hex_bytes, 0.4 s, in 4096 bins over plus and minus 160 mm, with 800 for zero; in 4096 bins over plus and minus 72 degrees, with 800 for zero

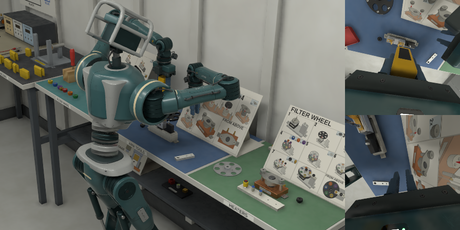R 117 1042 2312, 1 100 0, 77 -1 64, 18. L -29 942 2362, 0 100 0, 66 0 -75, 42. Base. Camera 1193, 0 42 91, 100 -1 0

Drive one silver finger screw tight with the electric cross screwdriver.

800800800800800800D667FA8077ED7FE7FB7BDB5A800800800
